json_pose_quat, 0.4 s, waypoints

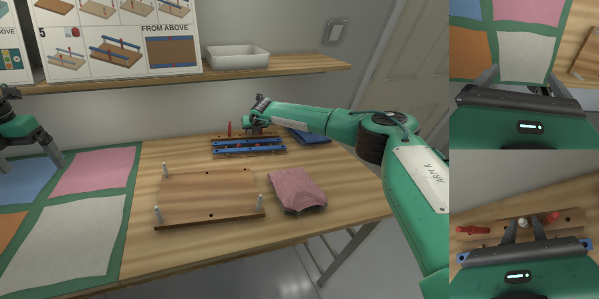R 891 -222 50, 62 0 -78, 0 -100 0, 33. L 529 403 220, 0 0 -100, 1 -100 0, 110. Base. Head -7 38. Camera 142 -9 531, 78 -9 -62, -12 -99 0
{"right": {"position": [0.891, -0.222, 0.050], "rotation": [0.001, -0.945, 0.000, -0.328], "gripper": 0.033}, "left": {"position": [0.529, 0.403, 0.220], "rotation": [0.002, 1.000, 0.003, 0.001], "gripper": 0.110}, "base": [0.000, 0.000, 0.000], "head": [-0.118, 0.658]}

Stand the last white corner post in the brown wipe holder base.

{"right": {"position": [0.892, -0.222, 0.050], "rotation": [0.004, -0.944, -0.006, -0.329], "gripper": 0.001}, "left": {"position": [0.529, 0.403, 0.221], "rotation": [0.000, 1.000, 0.001, 0.000]}}
